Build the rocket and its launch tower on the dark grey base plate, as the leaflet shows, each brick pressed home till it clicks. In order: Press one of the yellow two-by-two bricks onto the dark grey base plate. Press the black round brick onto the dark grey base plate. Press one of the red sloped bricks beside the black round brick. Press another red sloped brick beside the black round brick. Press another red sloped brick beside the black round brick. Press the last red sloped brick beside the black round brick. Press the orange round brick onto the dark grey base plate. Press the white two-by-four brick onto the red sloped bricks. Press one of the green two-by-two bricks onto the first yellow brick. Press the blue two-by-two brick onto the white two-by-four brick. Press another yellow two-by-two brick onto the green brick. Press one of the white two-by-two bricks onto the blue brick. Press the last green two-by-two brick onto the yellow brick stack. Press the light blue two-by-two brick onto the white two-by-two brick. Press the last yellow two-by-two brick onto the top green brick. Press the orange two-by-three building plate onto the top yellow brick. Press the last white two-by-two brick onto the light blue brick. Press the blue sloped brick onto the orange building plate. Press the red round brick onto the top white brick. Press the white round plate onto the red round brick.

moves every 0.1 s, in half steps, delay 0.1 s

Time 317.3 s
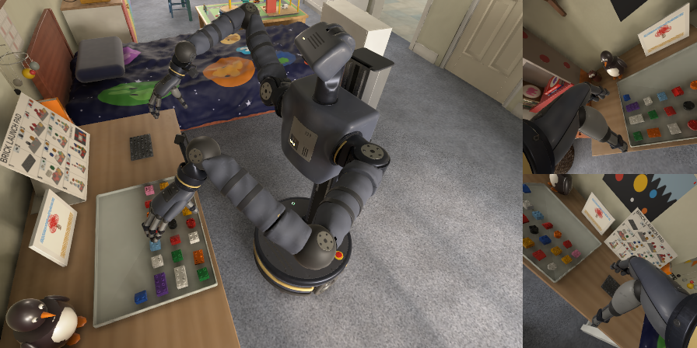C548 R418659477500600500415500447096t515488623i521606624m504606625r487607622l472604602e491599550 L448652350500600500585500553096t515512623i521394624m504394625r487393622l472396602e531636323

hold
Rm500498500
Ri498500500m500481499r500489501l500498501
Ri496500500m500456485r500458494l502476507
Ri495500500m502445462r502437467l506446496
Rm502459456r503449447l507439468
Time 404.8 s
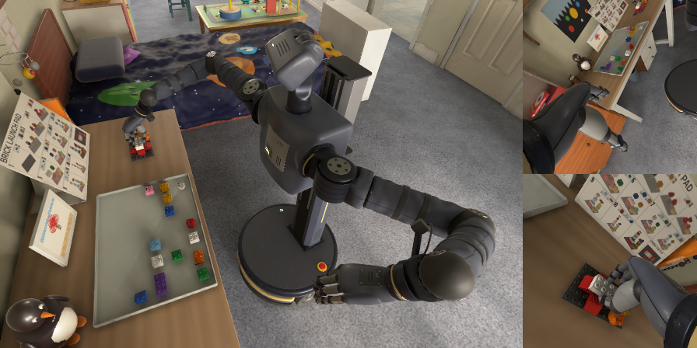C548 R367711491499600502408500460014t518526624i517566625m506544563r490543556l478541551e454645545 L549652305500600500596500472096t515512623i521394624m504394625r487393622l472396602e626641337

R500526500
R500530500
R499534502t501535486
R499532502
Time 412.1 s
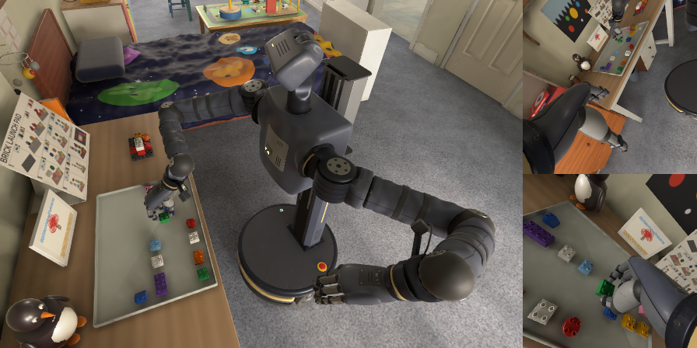C548 R420702389500600500408500461014t515526624i516565625m506543564r491541557l479541552e419660473 L549652305500600500596500472096t515512623i521394624m504394625r487393622l472396602e626641337

R452500600
R452500600
R452500600e530480607
R452500600e537476605
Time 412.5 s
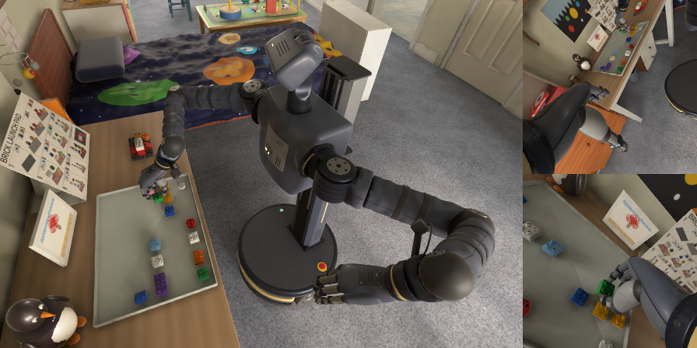C548 R409702411500600500408500461015t515526624i516565625m506545563r490542556l478542551e422658498 L549652305500600500596500472096t515512623i521394624m504394625r487393622l472396602e626641337

R451500597e543476599
R452500600
R452500600
R452500600
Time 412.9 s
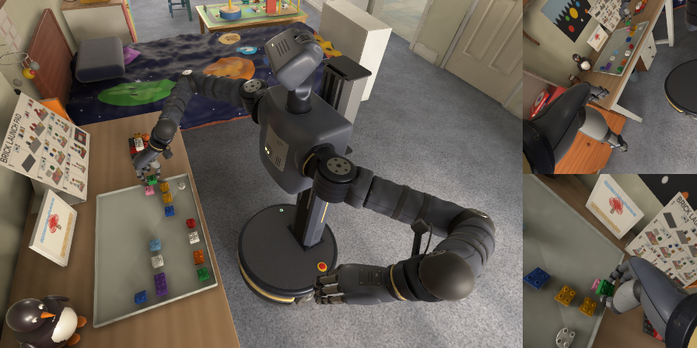C548 R398702432500600500408500461015t515526624i516565625m506545563r490542556l478542551e431653520 L549652305500600500596500472096t515512623i521394624m504394625r487393622l472396602e626641337

R452500600
R452500600
R450498599
R452500600
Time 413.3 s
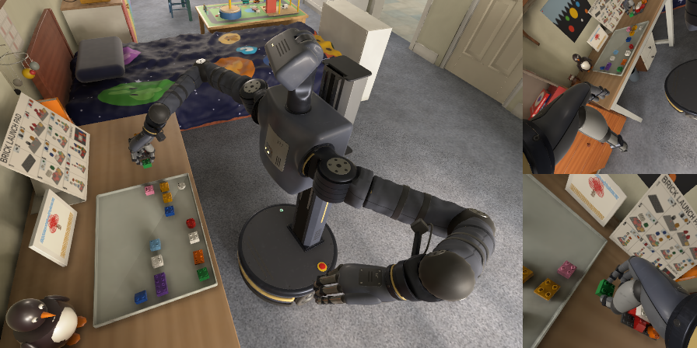C548 R388702454500600500408500461015t515526624i516565625m506545563r490542556l478542551e443649535 L549652305500600500596500472096t515512623i521394624m504394625r487393622l472396602e626641337

R452500600
R452500600
R452500598500498500500
R452500598
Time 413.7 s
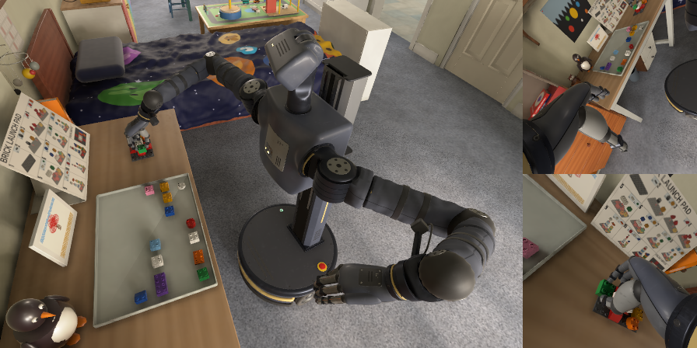C548 R377702475501600500408501461015t515526624i516565625m506545563r490542556l478542551e452645544 L549652305500600500596500472096t515512623i521394624m504394625r487393622l472396602e626641337

R452500600
R452500600
R453502596
R457506589
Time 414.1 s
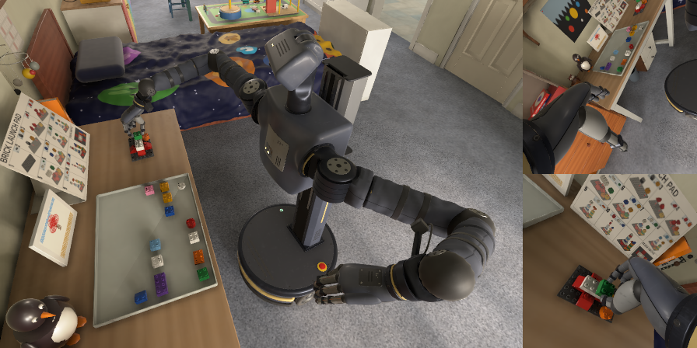C548 R366702497501600500408501460015t515526624i516565625m506545563r490542556l478542551e457643546 L549652305500600500596500472096t515512623i521394624m504394625r487393622l472396602e626641337

R468514565
R480516540t505535486r500501499
R492512518
R498504506502500501500
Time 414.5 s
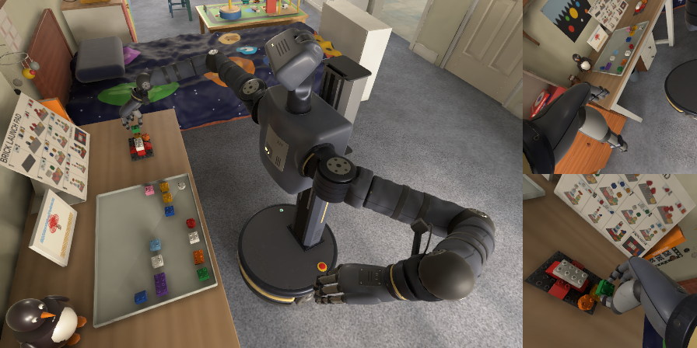C548 R360704509501600500408500460015t515526624i516565625m506545563r490543556l478542551e456643546 L549652305500600500596500472096t515512623i521394624m504394625r487393622l472396602e626641337

hold
hold
hold
hold
R499510497502502501500
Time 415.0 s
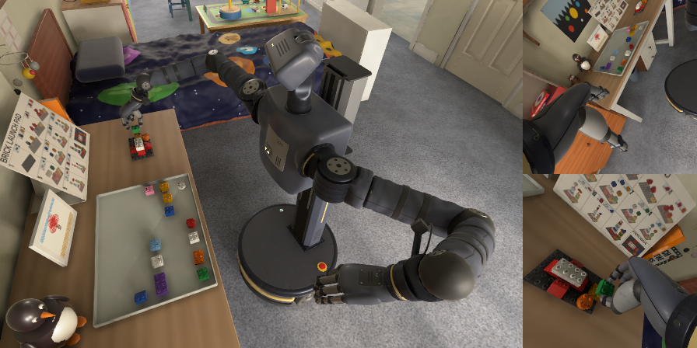C548 R360705509500600500408501460015t515526624i516565625m506545563r490543556l478542551e456644546 L549652305500600500596500472096t515512623i521394624m504394625r487393622l472396602e626641337

R499520497502504501500
R499524497500504500500
R498520499
R500516500
